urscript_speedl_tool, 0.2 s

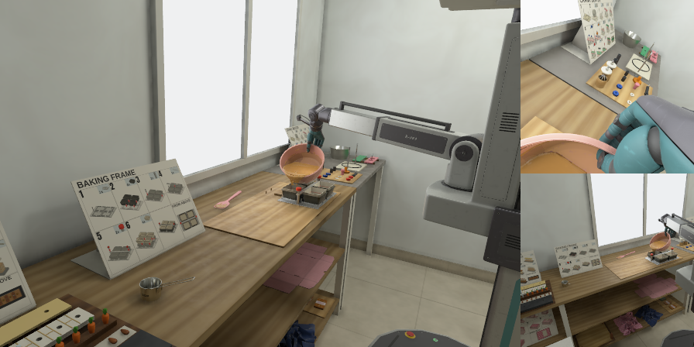R 268 341 1833, -24 97 0, 46 11 88, 4, tips 16 45 119, 20 63 122, 4 65 122, -12 61 118, -28 66 108. Base. Camera 570, 1 25 97, 100 -4 0

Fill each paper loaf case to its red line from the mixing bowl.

speedl(in_tool([0.000, 0.000, 0.000, 0.00, 0.00, 0.00]), a=5)
rq_move(255)
set_thumb([0.000, 0.000, 0.000])
set_index([0.000, 0.000, 0.000])
set_middle([0.000, 0.000, 0.000])
set_ring([0.000, 0.000, 0.000])
set_little([0.000, 0.000, 0.000])
set_base([0.000, 0.000, 0.00])
